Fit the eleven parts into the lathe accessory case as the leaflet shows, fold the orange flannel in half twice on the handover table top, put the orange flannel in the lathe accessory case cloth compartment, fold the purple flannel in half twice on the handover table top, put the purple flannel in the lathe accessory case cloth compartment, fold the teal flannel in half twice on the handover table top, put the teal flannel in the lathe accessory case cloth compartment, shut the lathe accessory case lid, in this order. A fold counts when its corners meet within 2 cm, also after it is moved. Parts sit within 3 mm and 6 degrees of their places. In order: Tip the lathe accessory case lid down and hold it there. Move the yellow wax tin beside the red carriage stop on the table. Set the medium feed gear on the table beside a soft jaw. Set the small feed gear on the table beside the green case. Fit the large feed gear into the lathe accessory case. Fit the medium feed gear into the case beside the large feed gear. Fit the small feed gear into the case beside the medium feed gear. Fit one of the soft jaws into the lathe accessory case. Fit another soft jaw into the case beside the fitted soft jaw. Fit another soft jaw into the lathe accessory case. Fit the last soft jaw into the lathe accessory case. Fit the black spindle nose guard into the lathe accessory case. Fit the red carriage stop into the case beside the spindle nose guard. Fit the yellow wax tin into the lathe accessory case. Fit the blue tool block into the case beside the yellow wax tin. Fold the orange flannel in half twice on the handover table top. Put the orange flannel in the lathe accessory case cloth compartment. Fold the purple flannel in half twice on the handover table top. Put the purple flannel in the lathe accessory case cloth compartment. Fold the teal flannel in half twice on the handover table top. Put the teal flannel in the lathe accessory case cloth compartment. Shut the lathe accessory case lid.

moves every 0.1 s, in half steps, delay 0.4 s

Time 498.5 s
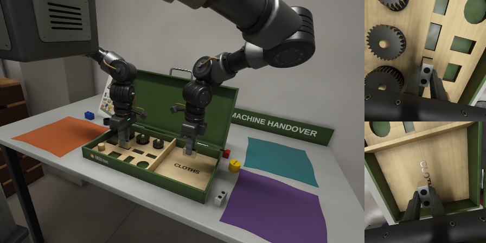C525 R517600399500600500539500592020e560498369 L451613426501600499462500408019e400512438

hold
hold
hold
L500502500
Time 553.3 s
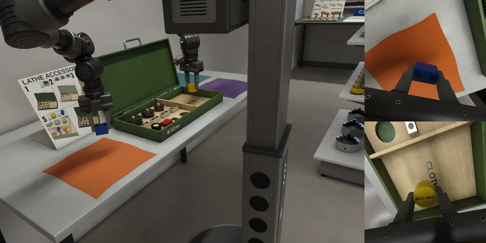C524 R507607594500600500424500565043e551519629 L421607490500600500597500526044e405509440

R474500412e370492452
R478506426e392494452
R482514444e420498456 L500498498500500500500
R492524470e464510474
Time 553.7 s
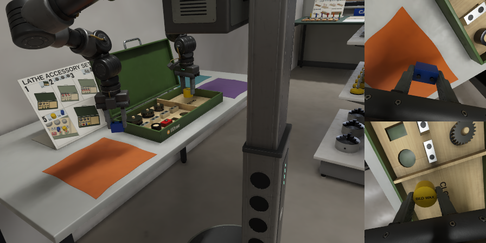C524 R501607574500600500424500565043e528520625 L437606492500600500600500502044e407511446

R498532490
R504536500 L502498502
R502534502
R500530500500500500500
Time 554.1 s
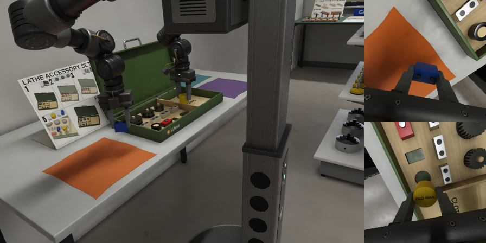C524 R496609558500600500424500565043e505519615 L439607491500600500600500499044e407511447

R500524498e518522496
R500518498
R502516500 L500498500
hold
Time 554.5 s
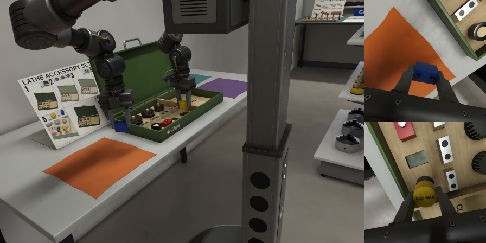C524 R496616557500600500424500565043e506523614 L439606492500600500600500499044e407511447

hold
R500500500
hold
hold
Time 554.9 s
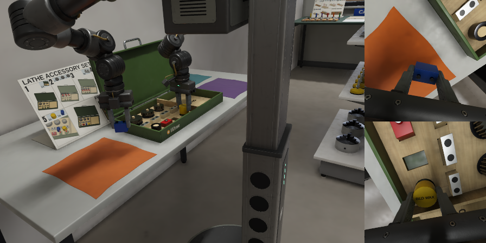C524 R496620557500600500424500565043e509527613 L439607491500600500600500499044e407511447

hold
R500500500
R500502500
R500504498
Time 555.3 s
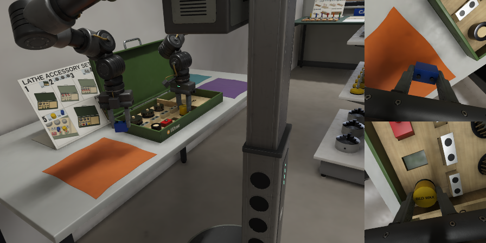C524 R496621557500600500424500565043e509527613 L439607491500600500600500499044e407511447

R500506498
R500506500
R500504500
R500504500
